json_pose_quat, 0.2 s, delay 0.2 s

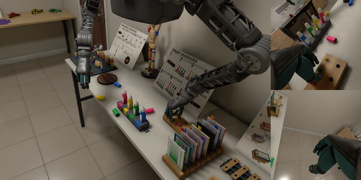R 241 -141 1022, 0 0 -100, 71 70 0, 40, tips 15 19 125, 23 74 125, 6 75 125, -10 40 66. L -51 219 870, -7 6 -100, -76 64 9, 29, tips 15 -25 124, 23 -69 125, 6 -68 125, -10 -40 66. Base. Camera 683 706 1585, -57 -62 -54, -74 67 1
{"right": {"position": [0.241, -0.141, 1.022], "rotation": [0.002, -0.384, -0.923, 0.001], "gripper": 0.040, "thumb": [0.015, 0.019, 0.125], "index": [0.023, 0.074, 0.125], "middle": [0.006, 0.075, 0.125], "ring": [-0.010, 0.040, 0.066]}, "left": {"position": [-0.051, 0.219, 0.870], "rotation": [0.021, 0.422, -0.905, -0.041], "gripper": 0.029, "thumb": [0.015, -0.025, 0.124], "index": [0.023, -0.069, 0.125], "middle": [0.006, -0.068, 0.125], "ring": [-0.010, -0.040, 0.066]}, "base": [0.000, 0.000, 0.000]}

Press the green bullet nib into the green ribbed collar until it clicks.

{"right": {"gripper": 0.041}, "left": {"position": [-0.051, 0.220, 0.851], "rotation": [0.020, 0.420, -0.906, -0.040], "gripper": 0.017, "thumb": [0.015, -0.031, 0.124], "index": [0.023, -0.063, 0.125], "middle": [0.006, -0.061, 0.125]}}
